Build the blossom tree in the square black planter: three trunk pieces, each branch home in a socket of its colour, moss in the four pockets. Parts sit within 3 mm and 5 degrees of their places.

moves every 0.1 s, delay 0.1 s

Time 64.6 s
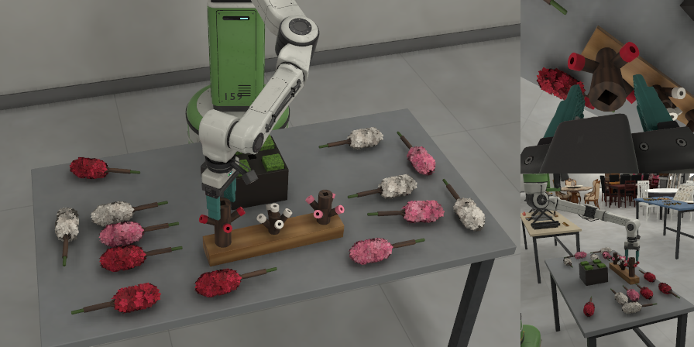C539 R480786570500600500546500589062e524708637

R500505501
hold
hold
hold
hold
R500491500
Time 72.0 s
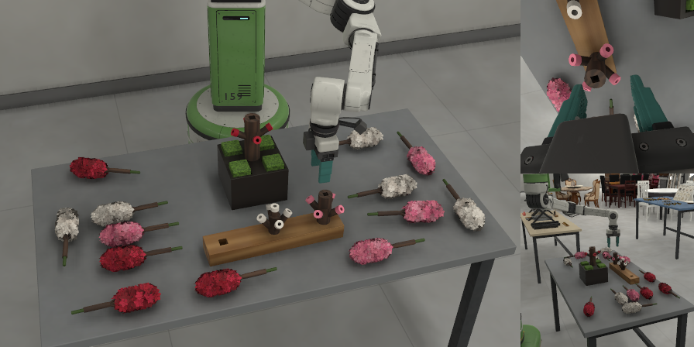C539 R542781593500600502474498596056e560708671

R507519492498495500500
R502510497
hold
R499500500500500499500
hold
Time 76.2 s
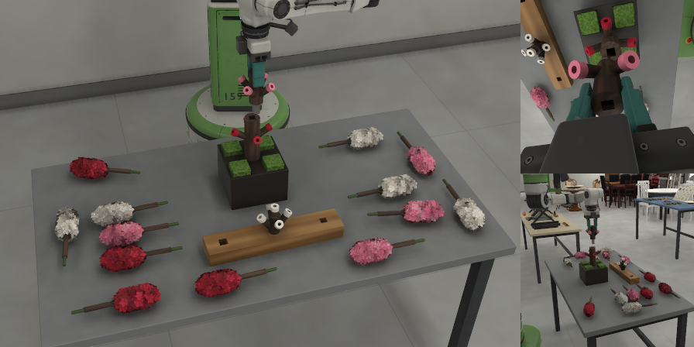C539 R499735634501600500472501596035e567691677

R498502501
hold
hold
hold
R500504500e502498502
R499508500e501496501
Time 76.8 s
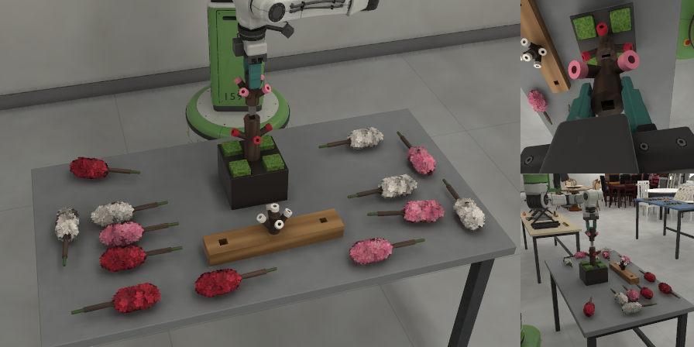C539 R497737635500600500472500596035e567692677

R499509500e501498501
R500510500e501501502
R500512500e501500502
R500515500e501501502
R500520500e500506502
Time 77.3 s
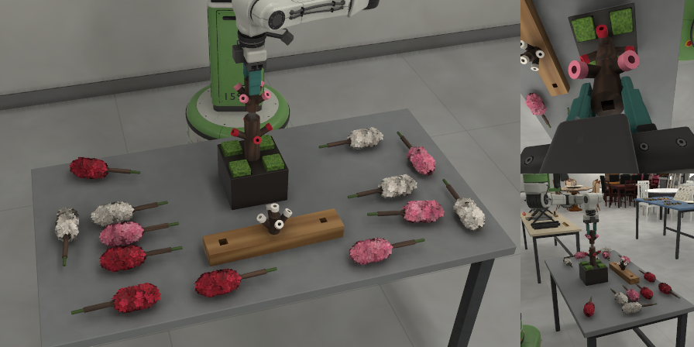C539 R497742635500600500472500596035e567691677

R500522500
R500520500
R500517500
R500512500
R500510500
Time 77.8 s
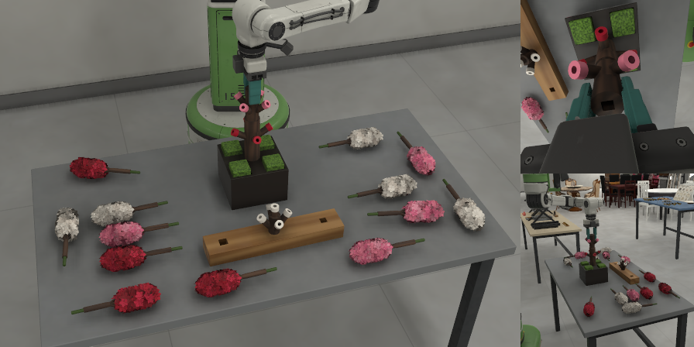C539 R497749635500600500472500596036e567694678

hold
hold
R500505500500500500521
R500501500
R500500500
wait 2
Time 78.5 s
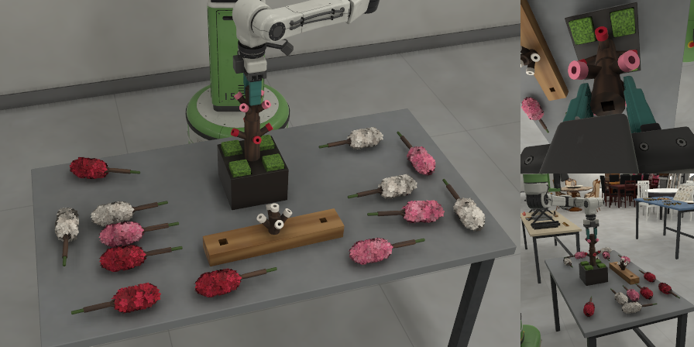C539 R497749635500600500472500596045e567695678

R500499500
hold
hold
hold
R500485500
R500471500500500500484e499491496
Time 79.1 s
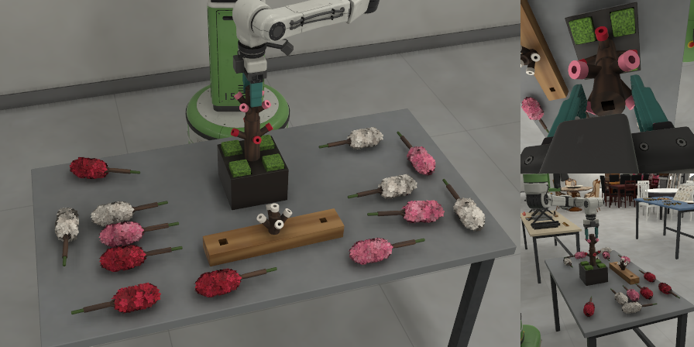C539 R497748635500600500472500596056e567694679

R500463499e498493494
R500465496501501500500e498494492
R502472491501504501500e495499491
R503481484502507501500
R505494474503510502500
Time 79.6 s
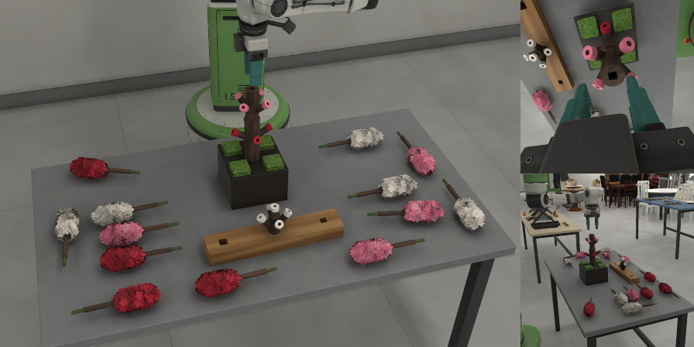C539 R498731631499600501477499597040e566691674

R506505465504513503500
R508516458503514503500e491501484
R508524454502514502500e489500481
R509530453501513501500e487505480
R509533455500513501500e486511481
